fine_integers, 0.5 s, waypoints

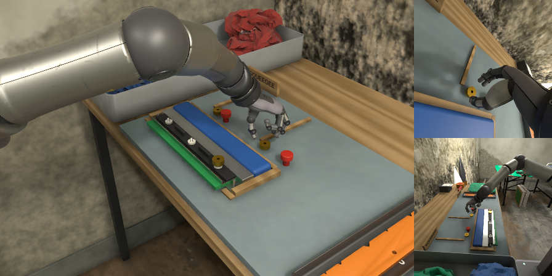R 610 -177 60, 0 0 -100, 94 -35 0, 35, tips 13 16 104, 20 63 105, 5 64 105, -9 34 55. Base. Camera 85 -756 582, 44 69 -57, 83 -55 -3
60958,-17745,6030,-25771,-17935,39,3483,1305,1570,10399,2027,6259,10474,548,6368,10486,-854,3366,5507,0,0,0

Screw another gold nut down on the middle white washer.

60946,-17796,3957,-25754,-17950,-22,3476,1304,1726,10400,2025,6112,10473,546,6158,10483,-853,3365,5518,-14,11,-2
